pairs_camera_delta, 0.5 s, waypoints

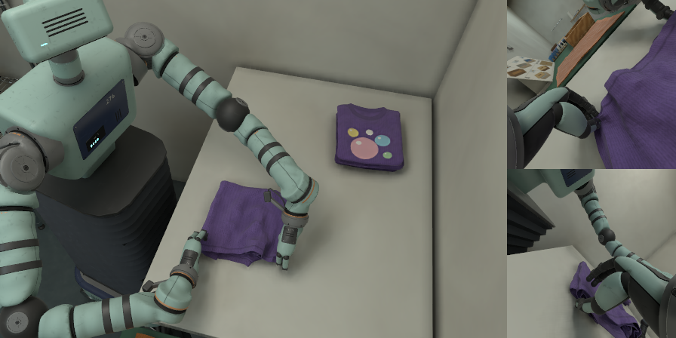R -139 199 1102, 16 6 99, 23 -97 2, 33, tips 13 16 105, 18 62 105, 3 62 105. L 76 229 1100, -1 62 78, 21 -76 61, 1, tips 14 -36 102, 18 -49 105, 4 -49 104. Base. Camera 1018, 0 -62 -79

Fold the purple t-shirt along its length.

R: position x=+2 y=-3 z=+7 rotation rx=+1.7 ry=+0.2 rz=-0.2 grip=-14 thumb thumb_x=+0 thumb_y=+8 thumb_z=-1 index index_x=+0 index_y=-7 index_z=+0 middle middle_x=+0 middle_y=-6 middle_z=+0 | L: position x=+1 y=+1 z=+4 rotation rx=+0.3 ry=+0.1 rz=-0.1 grip=-1 thumb thumb_x=+0 thumb_y=-8 thumb_z=-3 index index_x=+0 index_y=+9 index_z=-3 middle middle_x=+0 middle_y=+3 middle_z=-1
